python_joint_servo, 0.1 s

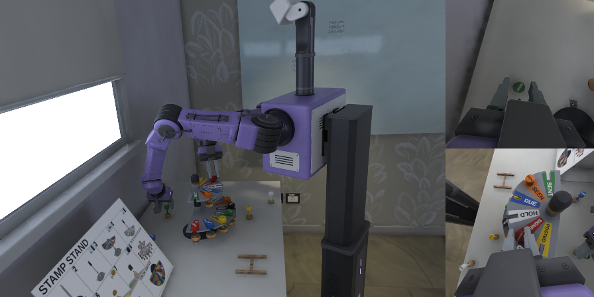R joints 78 8 92 84 -43 -87 -42, 376 139 207, -44 39 -81, 67 74 0, 20. L joints 106 30 19 82 32 -27 -102, 586 227 61, 29 -51 -81, -87 -49 0, 42. Torso joints 833. Base. Camera -434 1085 730, 59 -74 -31, -79 -60 -7
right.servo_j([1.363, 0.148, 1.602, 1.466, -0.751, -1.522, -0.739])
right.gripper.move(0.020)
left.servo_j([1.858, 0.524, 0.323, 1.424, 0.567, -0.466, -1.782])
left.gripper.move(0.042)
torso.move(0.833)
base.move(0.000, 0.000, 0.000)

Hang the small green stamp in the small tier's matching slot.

right.servo_j([1.356, 0.140, 1.601, 1.455, -0.763, -1.515, -0.744])
right.gripper.move(0.000)
left.servo_j([1.853, 0.514, 0.324, 1.420, 0.566, -0.457, -1.782])
left.gripper.move(0.002)
